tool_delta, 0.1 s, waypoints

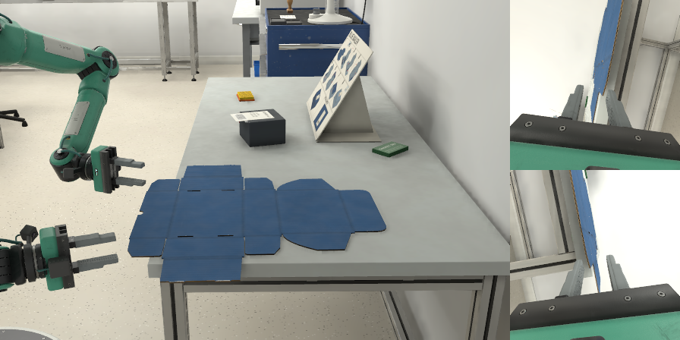R -281 553 990, 94 0 35, 0 -100 -1, 36. L -291 548 1355, 95 1 -31, -1 100 -1, 36. Base. Camera 1349, 0 37 93, 100 1 0

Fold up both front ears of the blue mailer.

R502485499500501500500 L502514498501501500500 B500500500
